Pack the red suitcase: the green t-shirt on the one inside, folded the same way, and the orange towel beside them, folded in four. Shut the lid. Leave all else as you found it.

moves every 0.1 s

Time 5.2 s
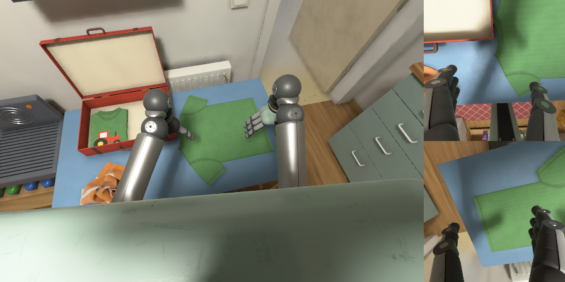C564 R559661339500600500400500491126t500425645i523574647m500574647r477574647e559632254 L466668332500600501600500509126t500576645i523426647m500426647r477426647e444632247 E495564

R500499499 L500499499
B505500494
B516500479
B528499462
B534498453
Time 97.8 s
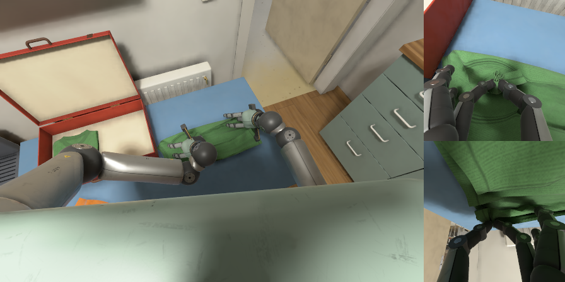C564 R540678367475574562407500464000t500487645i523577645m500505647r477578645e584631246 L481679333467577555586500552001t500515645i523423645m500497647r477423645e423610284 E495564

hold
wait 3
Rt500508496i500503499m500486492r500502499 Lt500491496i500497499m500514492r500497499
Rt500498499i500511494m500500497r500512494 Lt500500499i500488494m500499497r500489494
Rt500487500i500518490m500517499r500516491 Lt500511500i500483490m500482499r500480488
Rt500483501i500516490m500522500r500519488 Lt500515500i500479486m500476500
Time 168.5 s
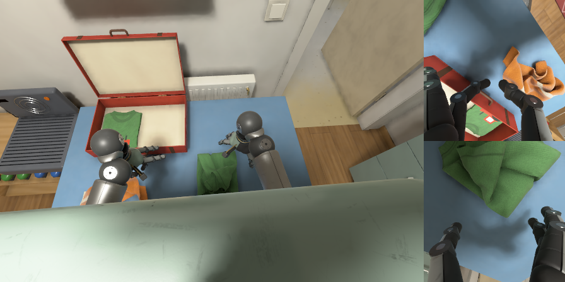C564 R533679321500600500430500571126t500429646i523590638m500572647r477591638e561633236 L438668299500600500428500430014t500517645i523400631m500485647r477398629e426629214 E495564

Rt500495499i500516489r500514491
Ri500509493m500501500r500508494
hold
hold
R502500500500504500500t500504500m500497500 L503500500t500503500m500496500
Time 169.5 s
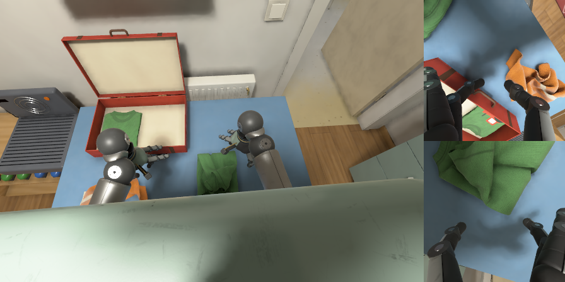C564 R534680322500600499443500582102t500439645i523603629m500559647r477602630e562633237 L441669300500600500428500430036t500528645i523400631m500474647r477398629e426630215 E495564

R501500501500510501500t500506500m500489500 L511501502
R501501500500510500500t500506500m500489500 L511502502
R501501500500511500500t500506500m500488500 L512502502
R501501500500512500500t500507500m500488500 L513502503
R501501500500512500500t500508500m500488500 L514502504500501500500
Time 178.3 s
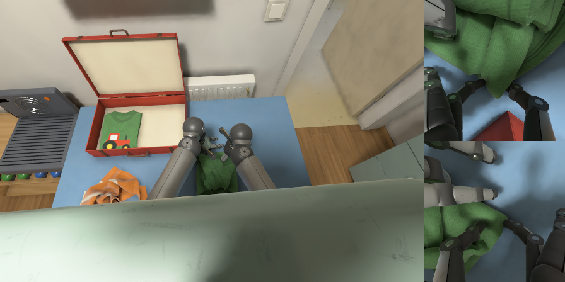C564 R526698327494599509575499566031t500474645i523602629m500523647r477603629e559633238 L494699325509599494425502434031t500525645i523400632m500477646r477398629e461631244 E495564

Rm500494500 Lt500495500m500504500
Rm500494499 Lt500495500m500504500
Rm500494500 Lt500495500m500504500
Rt500499501m500494500 Lt500495500m500504500
Rm500495500 Lt500495500m500504500
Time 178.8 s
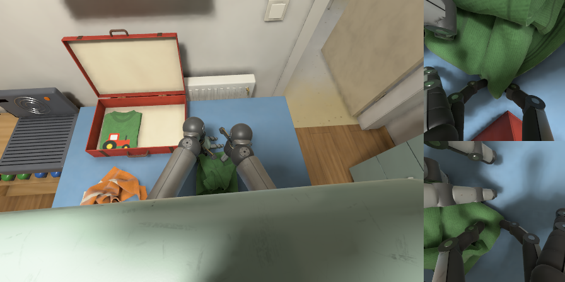C564 R526698327494599509575499566025t500473644i523602629m500516647r477603629e559633238 L494699325508599494425502434021t500520645i523400632m500481646r477398629e461631244 E495564

Rm500494500 Lt500495500m500504501
Rt500499501m500493500 Lt500494500m500504501
Lt500494500m500505500
Rm500493499 Lt500494500m500506500
Rm500492499 Lt500494500m500506500
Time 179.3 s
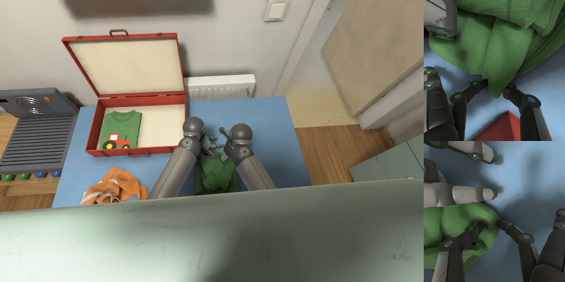C564 R526698327494599509575499566019t500473644i523602629m500510648r477603629e559633238 L494699326509599494425502434011t500514646i523400632m500485647r477398629e461631244 E495564

Rm500493499 Lt500494500m500506500
Rm500493499 Lt500493499m500501499
Rt500503500m500493497 Lt500492499m500501499
Rt500509498i500496504m500486492r500495504 Lt500494497m500508497
Rt500515496i500494505m500479488r500494505 Lt500490495i500500499m500517494r500505504
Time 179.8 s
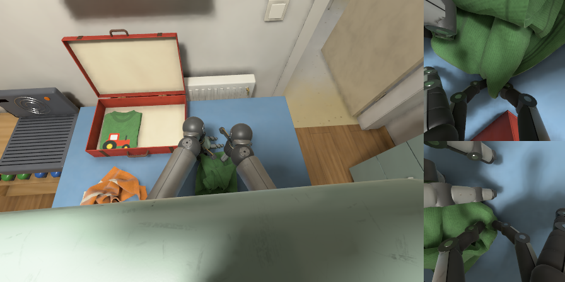C564 R527698327494599509575499566012t500473644i523602629m500503647r477602629e559633239 L494698325508599494425502434007t500510646i523400632m500485647r477398629e461631244 E495564

Rt500515496i500494505m500481489r500494505 Lt500485492i500503503m500525489r500506505
Ri500494505r500494505 Lt500485492i500506505m500526488r500506505
Ri500494505r500494505 Li500506504r500506505
R501504499i500493505r500493505 Li500506504r500506505
Rr500493504 L500502498500500500500i500504503r500507505
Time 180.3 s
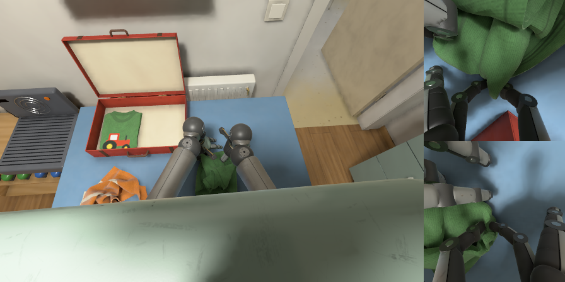C564 R526698327494599509575499566002t500476643i523592638m500496643r477592638e559633238 L494699325509599494425502434005t500509645i523409638m500487646r477406636e461631244 E495564

R501504499r500494504 Li500507504r500507504
Ri500496502r500493504 Li500506503r500507504
R500504499i500495503r500493504 Li500503502m500524489r500507504
Ri500495503r500496502 Li500504502r500507504
Ri500495503r500497501 Li500505502r500506503
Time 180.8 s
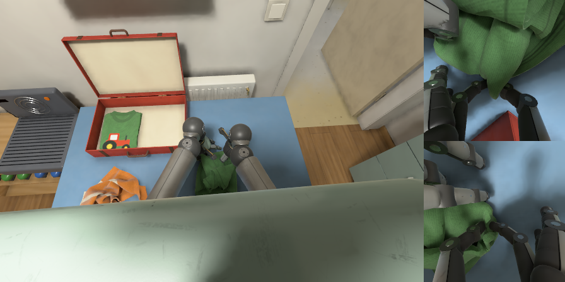C564 R526698327494599509575498566002t500477643i523585642m500497643r477582643e559633238 L494699325509599494425503434005t500509645i523414642m500487646r477416642e461631244 E495564

R500504498r500497501 Li500503501
Ri500498501r500497501 Li500503501r500503501
Rr500497501 Li500504502r500503501
hold
Ri500499500
hold
Ri500499500
Ri500498501
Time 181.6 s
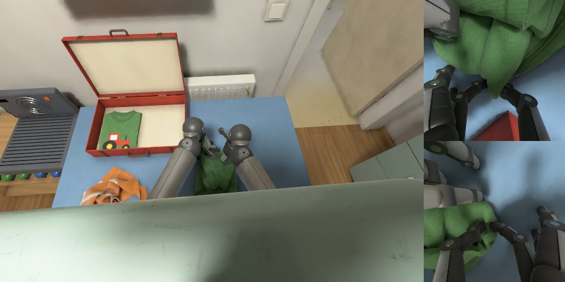C564 R526698326494599509575498566002t500477643i523579645m500497643r477578645e560633238 L494699325509599494425503434005t500509645i523422645m500487646r477422645e461631244 E495564

Ri500497501
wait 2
R500501498 L499499498
R500498498 L499496498
R500496498501500500500 L500493498
R500493498m500484491 L500490497501500501500t500487494m500521491
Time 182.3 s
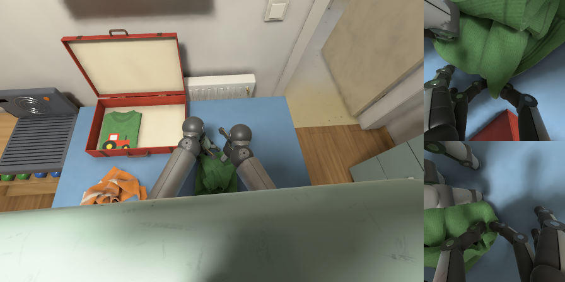C564 R526696326494599509575498566002t500477644i523577645m500497644r477578645e560633237 L494697324508599494425502434004t500509645i523423645m500487646r477422645e460631243 E495564

R500490497501500501500t500513496 L500489497t500491496m500514495
R501489496501500501500 L500488496501500501500t500493497m500512496
R500488496 L500488496
R500487496501500500500 L500487496501500501500
R501486496503500500500 L500486495502500501500
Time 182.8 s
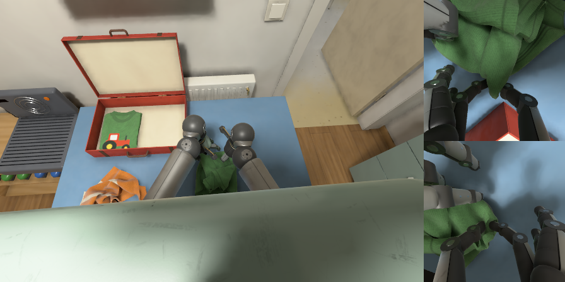C564 R526690324493599512575497566002t500477644i523577645m500497644r477578645e563633236 L494690323506600496425502434005t500510645i523423645m500487647r477422645e457632242 E495564

R501486494504500501500 L500486494503500500500
R500485492504500501500 L500485492504500500500
R500485491504500500500 L500485491505500500500
R500484492505500500500 L500484492505500501500
R501484492505500500500 L501484492504500501500
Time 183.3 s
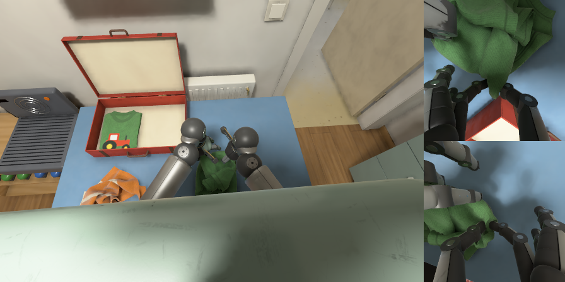C564 R526683321492598519575493566002t500477644i523577645m500497644r477578645e572633232 L495683320506600504425507435005t500510645i523423645m500487647r477422645e451633237 E495564

R501484492505500501500 L501484493505500500500
R501484493505500501500 L500484493505500500500
R500484493505500500500 L500484493505500500500
R500484494505500500500m500483490 L500484494505500500500
R500485495505500500500 L500485495505500500500
